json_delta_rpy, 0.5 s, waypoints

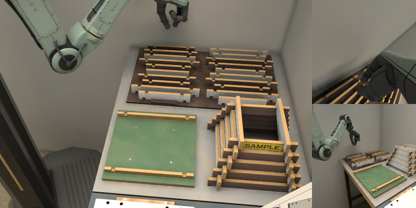R 545 69 165, 0 0 -100, 100 0 0, 2, tips 20 41 149, 22 71 150, 8 53 90, -14 48 80. Base. Camera 160 -864 818, 22 65 -73, 94 -34 -2

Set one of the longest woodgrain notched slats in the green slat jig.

{"arm": {"position": {"x": 131.0, "y": -80.6, "z": -35.2}, "rotation": {"roll": -3.4, "pitch": 0.2, "yaw": 33.7}, "thumb": {"thumb_x": 0.1, "thumb_y": 0.2, "thumb_z": 0.0}, "index": {"index_x": 0.0, "index_y": 0.3, "index_z": 0.0}, "middle": {"middle_x": 0.0, "middle_y": 0.0, "middle_z": 0.7}, "ring": {"ring_x": 0.0, "ring_y": 0.7, "ring_z": 0.1}}}
